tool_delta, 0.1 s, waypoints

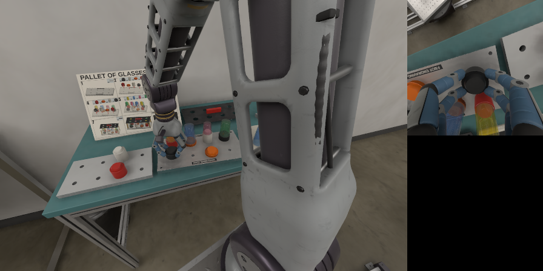R -123 406 404, -1 100 0, -100 -1 6, 34, tips 19 -25 146, 18 25 146, -18 24 146, -18 -24 146. Base. Camera 467, 0 64 77, 100 0 0

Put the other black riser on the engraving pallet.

R500500502500500500484t499512496i500482494m500484495r500517494 B500500500
